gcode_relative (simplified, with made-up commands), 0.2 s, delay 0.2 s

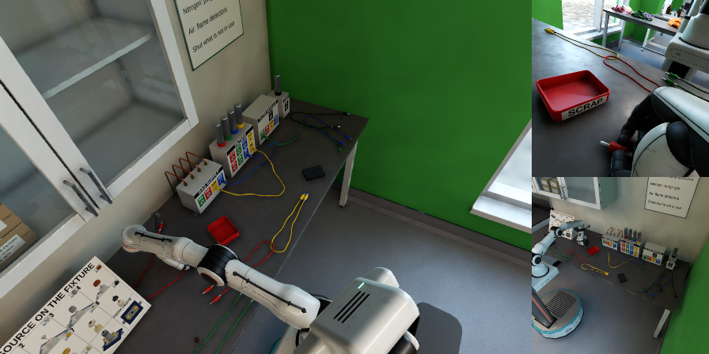R 691 -78 837, 6 -36 -93, -98 -18 0, 0, tips 25 51 153, 27 79 155, 9 61 100, -14 57 89, -30 56 80. Base. Camera -4 305 2049, 40 -55 -73, -85 -52 -7

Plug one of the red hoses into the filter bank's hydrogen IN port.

G91 G1 X0.0 Y0.0 Z15.2 A0.0 B0.0 C1.0 S0.0
M100 (middle) 0.0 0.0 -3.6
M100 (ring) 0.1 0.7 -2.6
M100 (little) -0.8 0.7 -2.2
